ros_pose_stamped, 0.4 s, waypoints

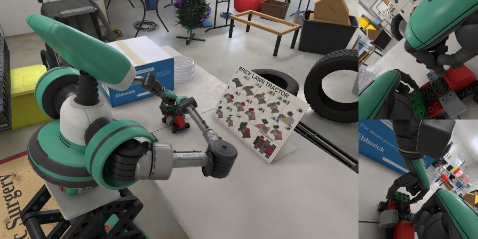R 560 103 831, 18 25 -95, 54 79 30, 0, tips 21 44 80, 17 47 124, 7 44 74, -10 40 66, -22 39 60. L 563 183 799, 1 1 -100, -99 14 0, 39, tips 15 -10 124, 15 -82 126, 6 -45 63, -10 -42 56, -22 -41 51. Base. Camera -144 -707 1629, 52 60 -62, 76 -65 1
right_pose: {position: {x: 0.5597, y: 0.1026, z: 0.8309}, orientation: {x: 0.292, y: 0.944, z: 0.147, w: 0.048}}
right_gripper: {position: 0.0000}
right_thumb: {thumb_x: 0.0207, thumb_y: 0.0442, thumb_z: 0.0802}
right_index: {index_x: 0.0173, index_y: 0.0470, index_z: 0.1243}
right_middle: {middle_x: 0.0066, middle_y: 0.0440, middle_z: 0.0744}
right_ring: {ring_x: -0.0103, ring_y: 0.0399, ring_z: 0.0663}
right_little: {little_x: -0.0222, little_y: 0.0389, little_z: 0.0600}
left_pose: {position: {x: 0.5629, y: 0.1826, z: 0.7987}, orientation: {x: -0.657, y: 0.754, z: 0.003, w: 0.007}}
left_gripper: {position: 0.0389}
left_thumb: {thumb_x: 0.0149, thumb_y: -0.0096, thumb_z: 0.1244}
left_index: {index_x: 0.0147, index_y: -0.0824, index_z: 0.1255}
left_middle: {middle_x: 0.0062, middle_y: -0.0446, middle_z: 0.0628}
left_ring: {ring_x: -0.0103, ring_y: -0.0419, ring_z: 0.0563}
left_little: {little_x: -0.0216, little_y: -0.0412, little_z: 0.0513}
base: {forward: 0.0000, left: 0.0000, turn_left: 0.000}

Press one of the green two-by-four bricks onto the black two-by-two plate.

right_pose: {position: {x: 0.5596, y: 0.1026, z: 0.8308}, orientation: {x: 0.292, y: 0.944, z: 0.146, w: 0.048}}
right_gripper: {position: 0.0001}
right_thumb: {thumb_x: 0.0207, thumb_y: 0.0443, thumb_z: 0.0799}
right_index: {index_x: 0.0172, index_y: 0.0485, index_z: 0.1246}
right_middle: {middle_x: 0.0066, middle_y: 0.0440, middle_z: 0.0743}
right_ring: {ring_x: -0.0104, ring_y: 0.0399, ring_z: 0.0662}
right_little: {little_x: -0.0220, little_y: 0.0385, little_z: 0.0602}
left_pose: {position: {x: 0.5632, y: 0.1826, z: 0.7946}, orientation: {x: -0.657, y: 0.754, z: 0.003, w: 0.000}}
left_gripper: {position: 0.0236}
left_thumb: {thumb_x: 0.0157, thumb_y: -0.0303, thumb_z: 0.1216}
left_index: {index_x: 0.0166, index_y: -0.0617, index_z: 0.1227}
left_middle: {middle_x: 0.0063, middle_y: -0.0446, middle_z: 0.0627}
left_ring: {ring_x: -0.0105, ring_y: -0.0421, ring_z: 0.0561}
left_little: {little_x: -0.0212, little_y: -0.0412, little_z: 0.0512}
base: {forward: -0.0001, left: 0.0000, turn_left: 0.000}
